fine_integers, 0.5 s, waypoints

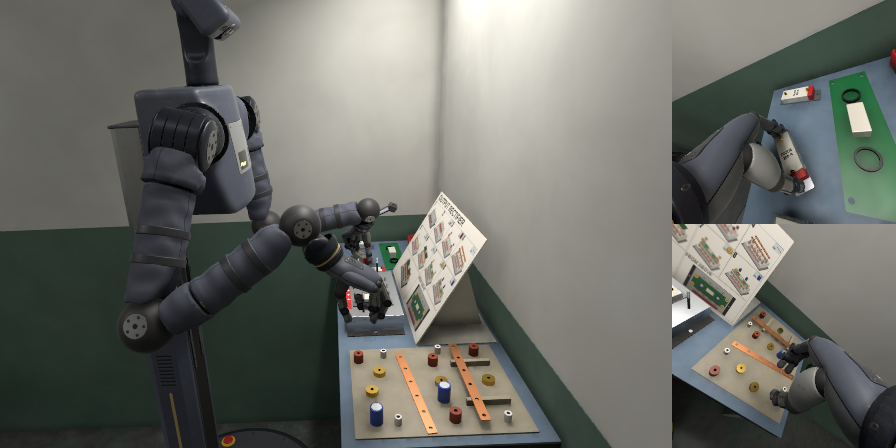R 385 -279 1030, 0 0 -100, 100 9 0, 33, tips 15 23 125, 24 71 125, 6 70 125, -10 40 66, -21 39 59. L 407 368 886, 10 7 -99, 49 -87 -1, 75, tips 16 -2 126, 23 -93 128, 6 -92 125, -10 -40 61, -21 -40 55. Base. Camera 369 -1039 1475, -3 95 -32, 100 2 -4
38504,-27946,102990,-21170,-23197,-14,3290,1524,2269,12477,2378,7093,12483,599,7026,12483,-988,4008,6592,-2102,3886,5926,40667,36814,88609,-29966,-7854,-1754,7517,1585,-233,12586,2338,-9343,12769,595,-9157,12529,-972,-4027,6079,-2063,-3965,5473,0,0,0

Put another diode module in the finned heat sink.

38475,-27971,102995,-21171,-23198,-21,3322,1532,2217,12405,2377,7113,12486,597,7045,12490,-1018,4016,6597,-2101,3875,5988,36903,29782,92752,-31296,-981,-1857,6067,1553,-2391,12601,2324,-8819,12846,597,-7517,12320,-966,-4118,5737,-2101,-4047,5161,-1,1,-5
